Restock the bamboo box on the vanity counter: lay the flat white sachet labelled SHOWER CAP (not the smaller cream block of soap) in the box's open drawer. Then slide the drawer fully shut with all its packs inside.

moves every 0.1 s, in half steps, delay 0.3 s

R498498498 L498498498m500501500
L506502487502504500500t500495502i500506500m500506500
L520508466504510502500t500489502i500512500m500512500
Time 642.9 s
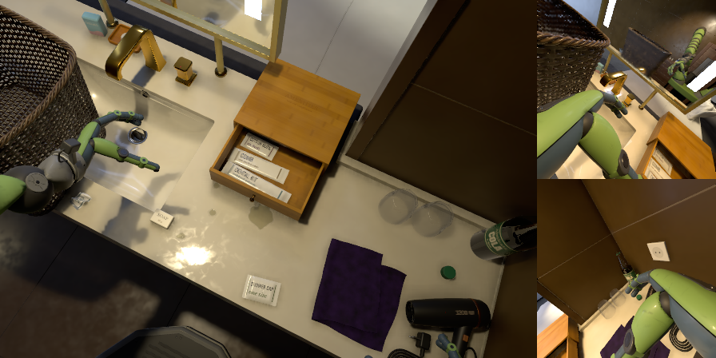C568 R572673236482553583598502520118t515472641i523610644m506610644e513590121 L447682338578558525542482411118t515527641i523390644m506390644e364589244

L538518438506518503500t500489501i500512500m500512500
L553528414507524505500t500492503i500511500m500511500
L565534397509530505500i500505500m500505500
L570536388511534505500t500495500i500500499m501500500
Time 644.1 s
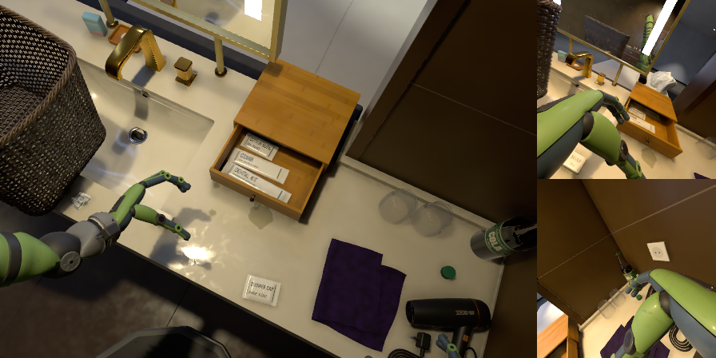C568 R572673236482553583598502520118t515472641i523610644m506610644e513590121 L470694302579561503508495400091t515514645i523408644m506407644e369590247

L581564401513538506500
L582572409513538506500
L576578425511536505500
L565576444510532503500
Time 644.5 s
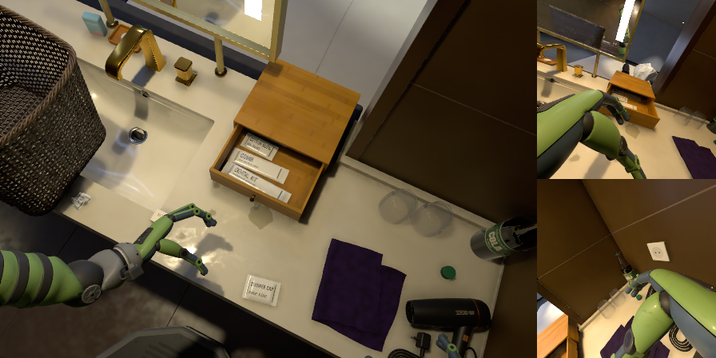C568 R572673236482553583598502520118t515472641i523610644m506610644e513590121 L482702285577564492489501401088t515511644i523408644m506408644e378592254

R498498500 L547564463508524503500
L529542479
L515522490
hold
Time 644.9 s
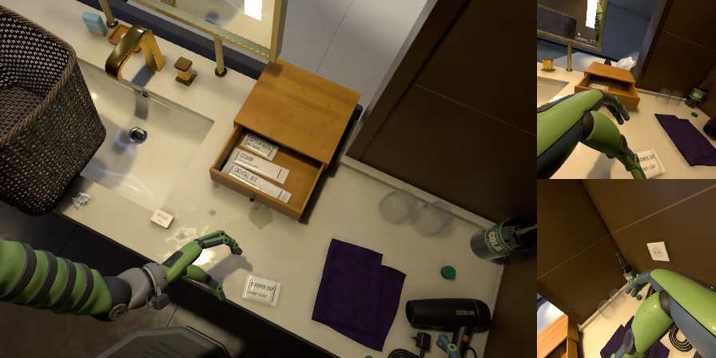C568 R572673236482553583598502520118t515472641i523610644m506610644e513590121 L492712274573567483472506404088t515510643i523407644m506408644e393599264

L500502498500502500500
hold
hold
hold
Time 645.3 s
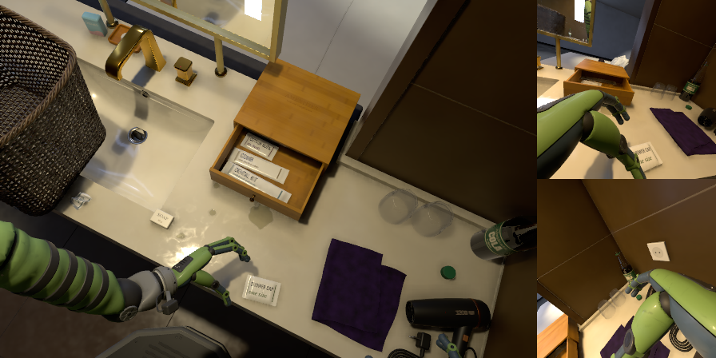C568 R572673236482553583598502520118t515472641i523610644m506610644e513590121 L496718272571568480466508406088t515510643i523407644m506408644e399603268

hold
hold
hold
L496498498
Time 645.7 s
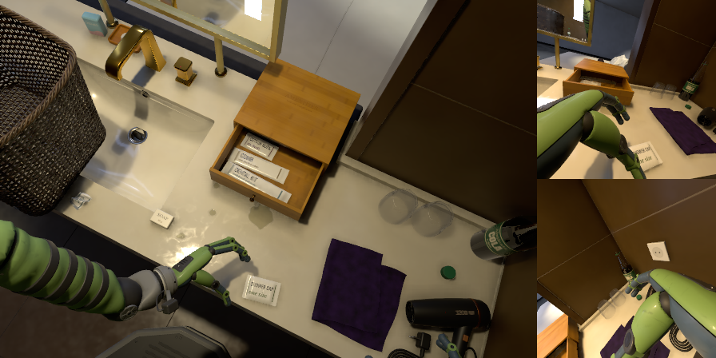C568 R572673236482553583598502520118t515472641i523610644m506610644e513590121 L496718272571568480465508407088t515510643i523407644m506408644e399604269

hold
hold
hold
L500500498i500501500m500501500
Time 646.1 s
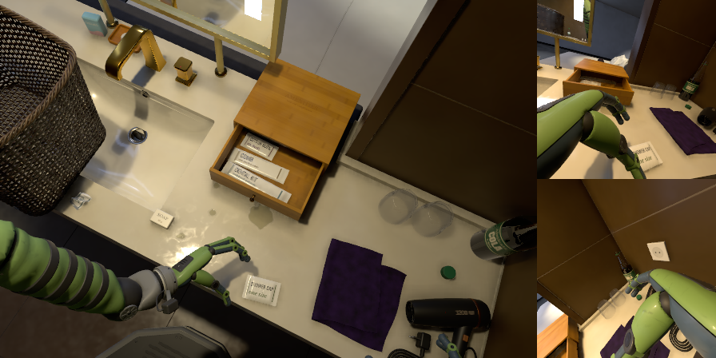C568 R572673236482553583598502520118t515472641i523610644m506610644e513590121 L496718272571568480465508406088t515510643i523407644m506408644e399604269

L517512494t500495501i500505500m500505500
L536530488t500491501
L557548483t500492501i500505500m500505500
L567558480t500497500i500505500m500505500
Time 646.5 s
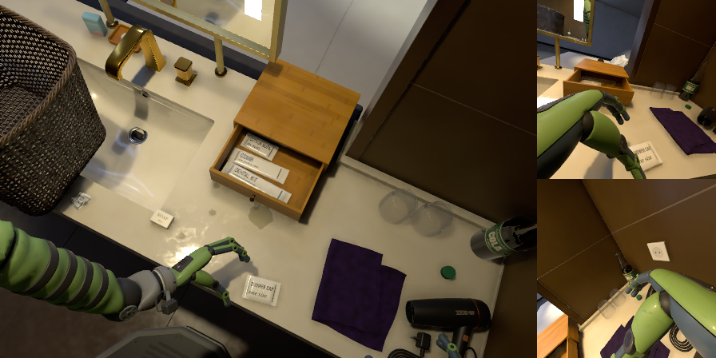C568 R572673236482553583598502520118t515472641i523610644m506610644e513590121 L496718271571568480466508406087t515510643i523408644m506409644e398604269

L563564480t500499500i500501500m500501500
L555562483t500494501i500503500m500502500
L540556487t500499500m500502500
L527548491t500497501i500503500
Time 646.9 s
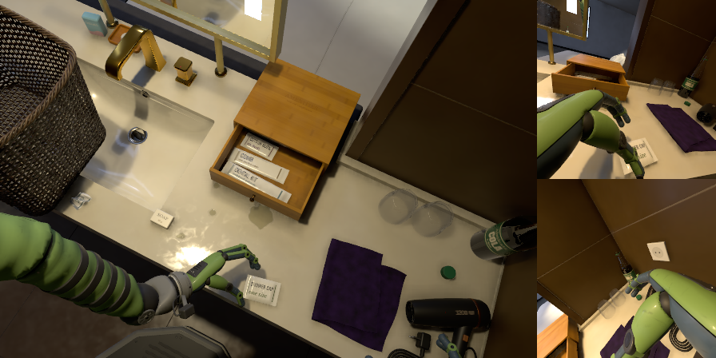C568 R572674236482553583598502520118t515472641i523610644m506610644e513590121 L504725269571568480465508407071t515501645i523415644m506416644e407609272

L515532494t500503499i500501500
L506518497
hold
hold
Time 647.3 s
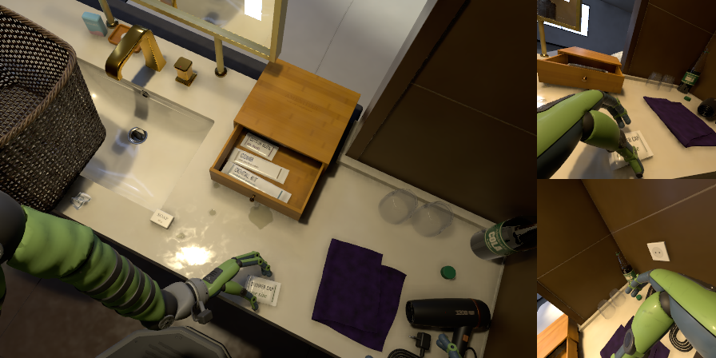C568 R572673236482553583598502520118t515472641i523610644m506610644e513590121 L511733267571568480465508407066t515498645i523417644m506417644e419617275

hold
Lt499494501i500505500m500506500
Lt499489501i500511500m500511500
Lt500488501i500512500m500512500
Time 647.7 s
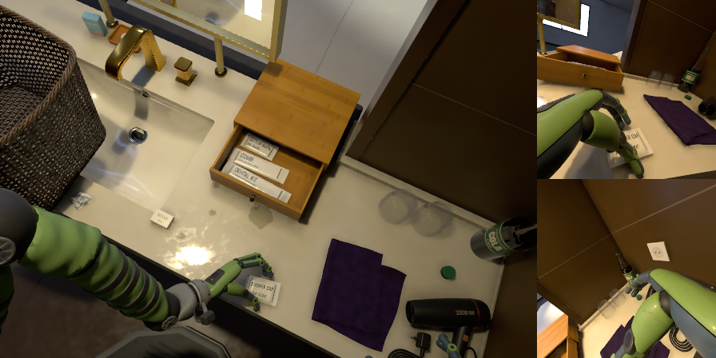C568 R572673236482553583598502520118t515472641i523610644m506610644e513590121 L511735267571568480466508406067t516499645i523417644m506418644e421619276

Lt500488501i500512500m500512500
Lt500488500i500512500m499512500
Lt500488500i500512500m499512500
Lt500488500i500512500m499513500
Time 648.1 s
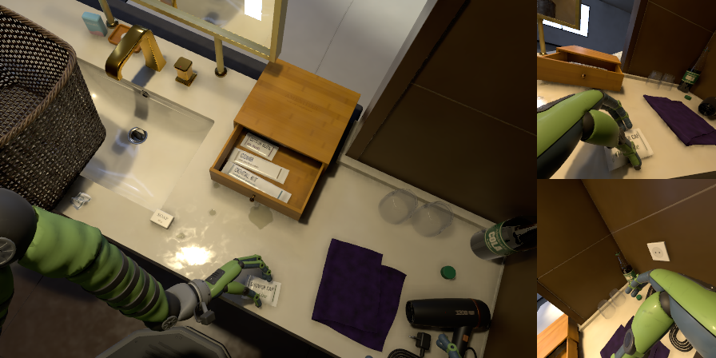C568 R572673236482553583598502520118t515472641i523610644m506610644e513590121 L511735267571568480466509407044t515488646i523429644m507427644e421619276

Lt500495500i500510500m500513499
Lt500495500i500505500m500508499
Lt500496500i500503500m500507499
Lm499506500
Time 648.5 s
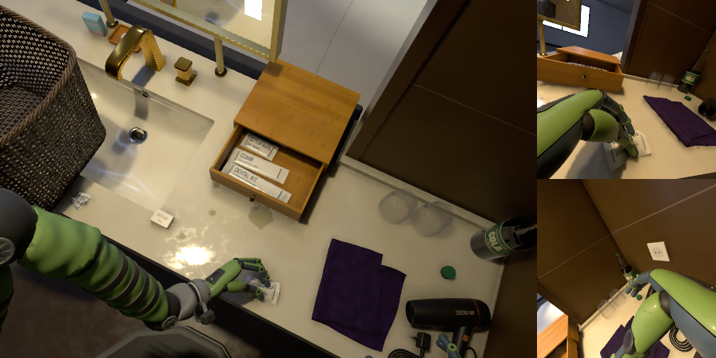C568 R572673236482553583598502520118t515472641i523610644m506610644e513590121 L511734267571567480466509406020t515475647i523443644m506438645e421619276

Lt500494500i499506498m499504498
Lt501485499i498511496m499507497
Lt501480498i497513494m499509496
Lt501483498i498511495
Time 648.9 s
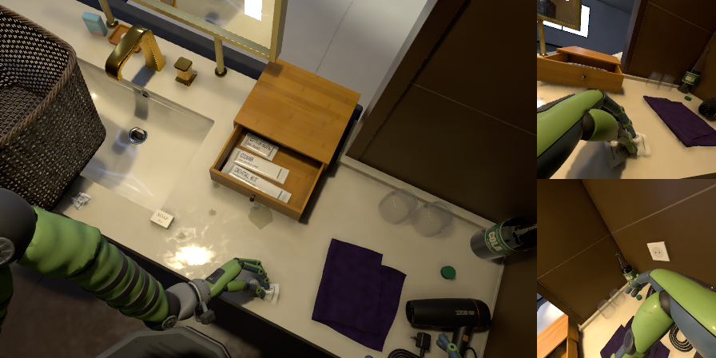C568 R572673236482553583598502520118t515472641i523610644m506610644e513590121 L511734268571567480466509406008t515470647i523449644m507445645e421619276

Lt502486499i498510496m500505499
Lt502490499i498509497m500504499
Lt501494500i498507498m500503500
Lt501496499i499506498
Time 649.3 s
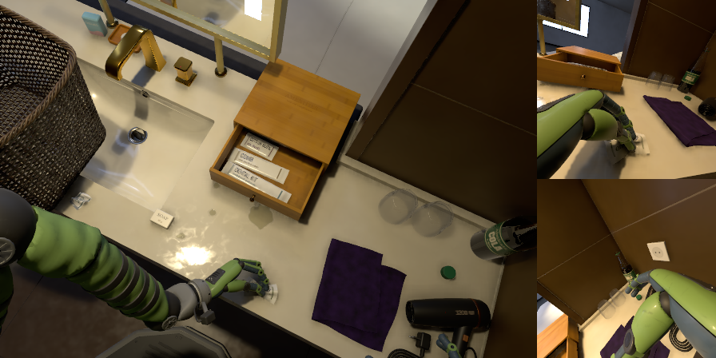C568 R572674236482553583598502520118t515472641i523610644m506610644e513590121 L512734267571567480466509407000t514465646i523451643m506449643e421619276

Lt501498500i499504499m500502500
Lt501498500
Lt501498500i499503499
L499488496t501499500i500502499
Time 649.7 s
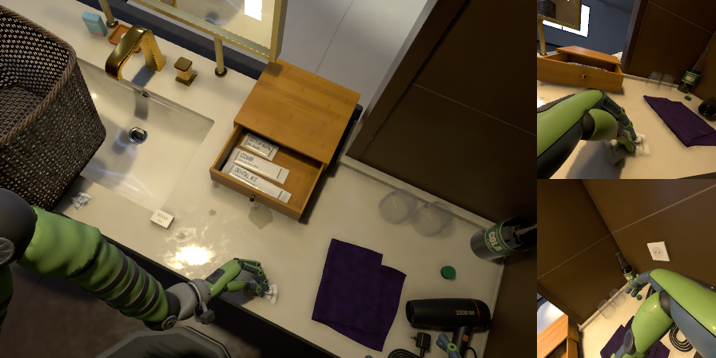C568 R572674236482553583598502520118t515472641i523610644m506610644e513590121 L511734267571567480466509406001t514467646i523452644m506449643e421619276

L498470498
L500442504500498500500t501499500
L502418516
L506410533500496500500t501499500
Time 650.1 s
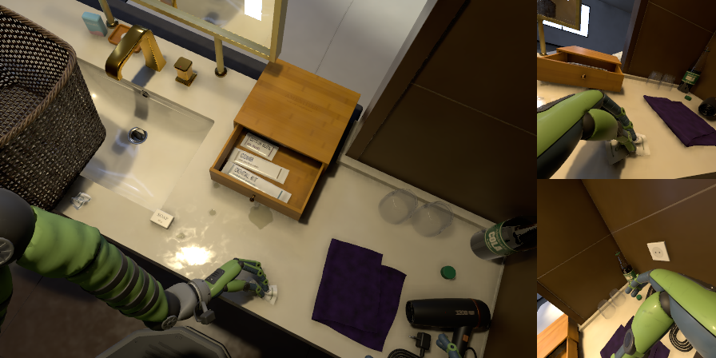C568 R572674236482553583598502520118t515472641i523610644m506610644e513590121 L511734267571568480466509406002t514468646i523453644m506449643e420619276

L510414550500494500500i500501500
L513426558500492500500
L511442558500492498500t500499500
L509460543
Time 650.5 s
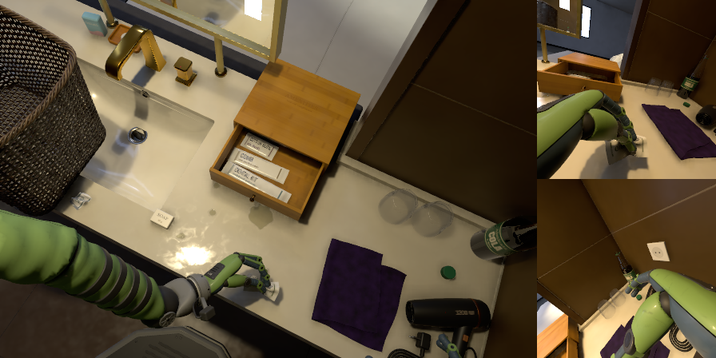C568 R572673236482553583598502520118t515472641i523610644m506610644e513590121 L512725269571568481467508406002t514468646i523453644m506450643e415611271

L503478525
hold
hold
hold
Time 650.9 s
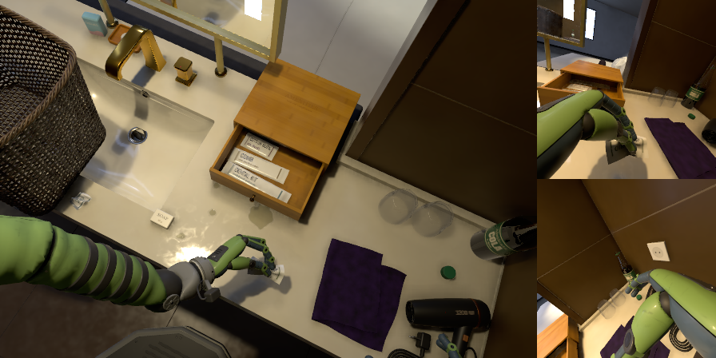C568 R572673236482553583598502520118t515472641i523610644m506610644e513590121 L514715278572567483470508405002t515468646i524453644m506450643e409606268

hold
hold
L505494527500498500500
L511490556500496500500
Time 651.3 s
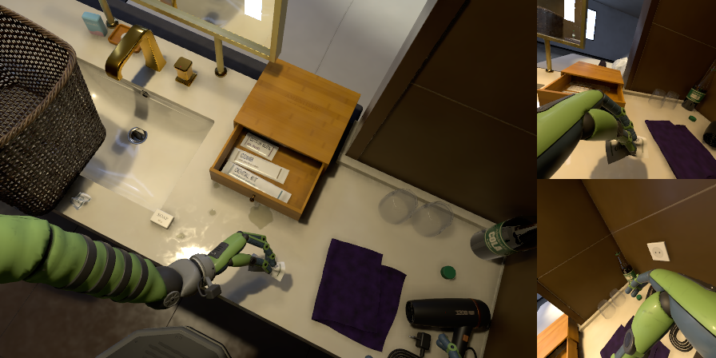C568 R572673236482553583598502520118t515472641i523610644m506610644e513590121 L514714279572567484471509405002t514468646i524453644m506450643e408606268

L520486595500492500500
L527486622500492500500
L531486641500490500500
L532490649500490498500
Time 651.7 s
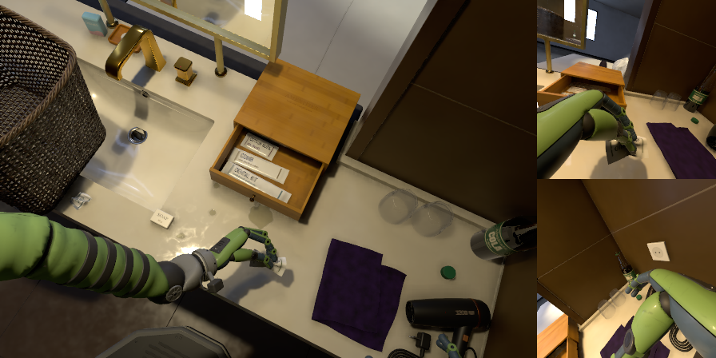C568 R572673236482553583598502520118t515472641i523610644m506610644e513590121 L515713284572567485472509404002t514468646i524453644m506450643e408606268

L532492651500490498500
L532498651500490498500
L532506645500492500500
L530520635500492500500
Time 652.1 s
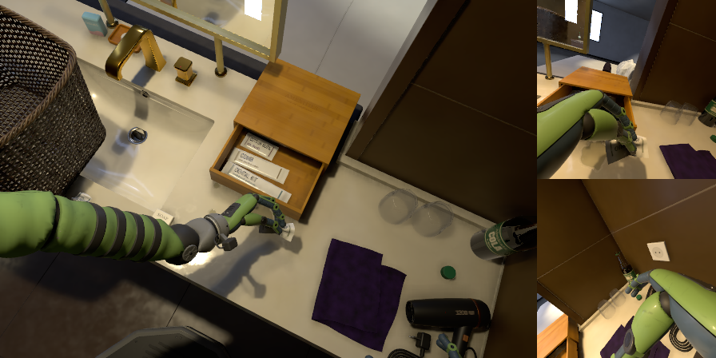C568 R572673236482553583598502520118t515472641i523610644m506610644e513590121 L521712304573567488476508403002t514468646i524453644m506450643e408609272

L527542608
L520562579502494498500
L514574552
L510574531
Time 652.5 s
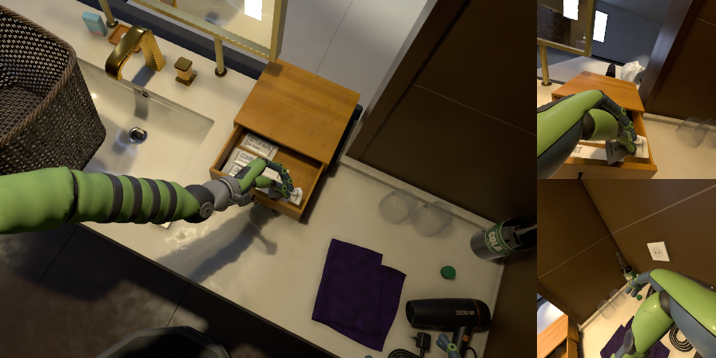C568 R572673236482553583598502520118t515472641i523610644m506610644e513590121 L526713326573567490480508402002t514468646i524453644m506450643e411617279

L507564521
L504552513
L503534508
hold
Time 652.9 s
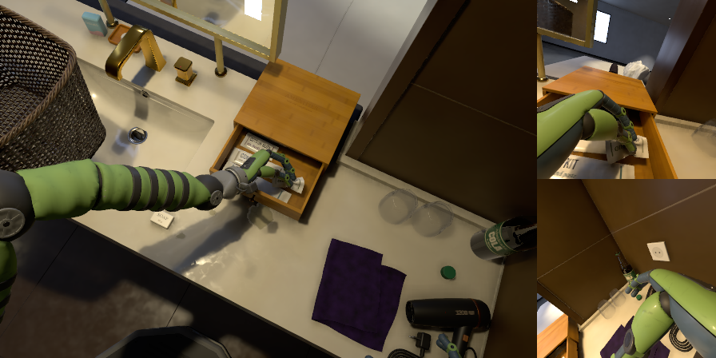C568 R572673236482553583598502520118t515472641i523610644m506610644e513590121 L528723335574567492482508402002t514468646i524453644m506450643e415628285

hold
hold
hold
Lt501500500i499500500m500500501
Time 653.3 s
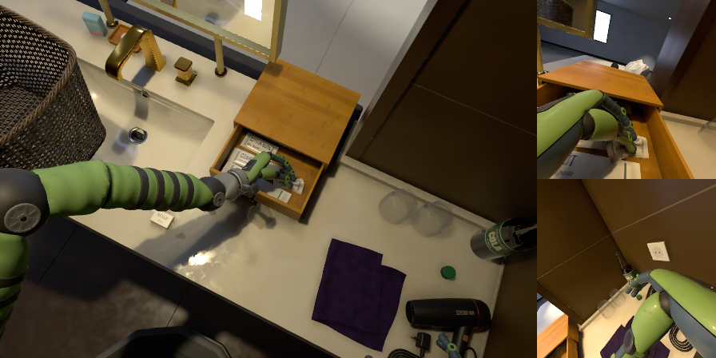C568 R572673236482553583598502520118t515472641i523610644m506610644e513590121 L529730336574567492482509402002t514468646i524453644m506450643e417634288

L498496498t500505500i500494500m500494501
Lt500514500i500484500m500485500
L498494498t500520500i500480500m500481500
L498494500i500483500m500485500
